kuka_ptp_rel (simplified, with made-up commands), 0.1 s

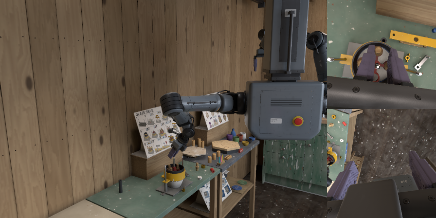R joints 157 -1 -141 69 80 104 -64, 392 5 693, 0 0 -100, 0 -100 0, 94. L joints 79 132 -113 143 -45 -50 -34, 169 561 199, 27 50 -82, 89 -47 0, 25. Torso joints 755. Base. Camera -1389 366 774, 97 15 -18, 15 -99 -2

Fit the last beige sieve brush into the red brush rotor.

R: PTP_REL {A1 0.01, A2 -0.06, A3 -0.13, A4 0.02, A5 0.22, A6 -0.11, A7 0.13}
L: PTP_REL {A1 1.27, A2 0.26, A3 0.61, A4 0.10, A5 -2.33, A6 0.43, A7 0.92}
